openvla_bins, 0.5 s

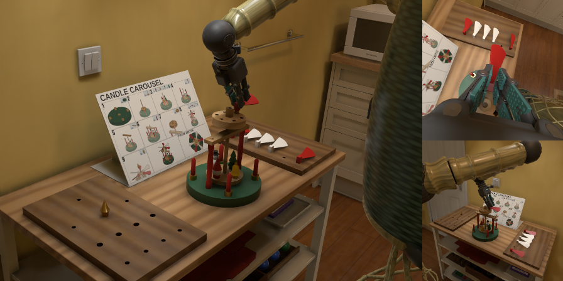R 86 -128 1414, 29 63 72, 77 29 -57, 13. Base. Camera 752, 6 -91 -41

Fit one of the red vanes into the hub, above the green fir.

128 140 134 120 125 134 0 128 128 128
